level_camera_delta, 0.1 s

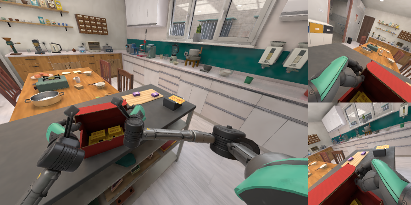R -113 314 406, -62 53 58, 61 -13 78, 1, tips 18 40 124, 25 59 126, 6 53 124, -10 43 56, -22 42 51. L -300 316 311, -3 53 85, 99 13 -5, 0, tips 18 -42 124, 26 -60 127, 6 -55 122, -10 -43 56, -22 -42 51. Base. Head -25 25. Camera 462, 3 53 85, 100 -5 0

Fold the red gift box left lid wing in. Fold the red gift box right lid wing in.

R499524489507496502499t499514494i497487495m499495497r499500500l501499501 L507524495506503503499t498487495i496516495m500501499r500500500l500500500 B500500500
